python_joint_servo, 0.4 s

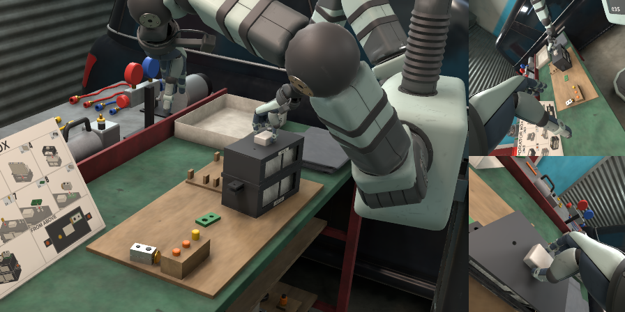R joints 148 18 -32 129 -13 22 -16, 417 -402 197, 0 -1 -100, 94 -35 0, 21, tips 12 15 105, 13 60 105, 5 38 53, -8 36 47. L joints 160 41 41 91 41 -68 -95, 443 199 493, 0 -1 -100, -17 98 -1, 81, tips 13 10 103, 18 -89 104, 3 -89 105, -11 -90 102. Torso joints 798. Camera 63 1171 859, 24 -88 -41, -96 -29 6
right.servo_j([2.578, 0.310, -0.558, 2.260, -0.223, 0.385, -0.272])
right.gripper.move(0.021)
right.move_thumb(0.012, 0.015, 0.105)
right.move_index(0.013, 0.060, 0.105)
right.move_middle(0.005, 0.038, 0.053)
right.move_ring(-0.008, 0.036, 0.047)
left.servo_j([2.795, 0.714, 0.712, 1.584, 0.720, -1.184, -1.662])
left.gripper.move(0.081)
left.move_thumb(0.013, 0.010, 0.103)
left.move_index(0.018, -0.089, 0.104)
left.move_middle(0.003, -0.089, 0.105)
left.move_ring(-0.011, -0.090, 0.102)
torso.move(0.798)

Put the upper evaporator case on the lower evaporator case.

right.servo_j([2.556, 0.320, -0.550, 2.255, -0.225, 0.403, -0.274])
right.gripper.move(0.006)
right.move_thumb(0.013, 0.035, 0.100)
right.move_index(0.015, 0.042, 0.100)
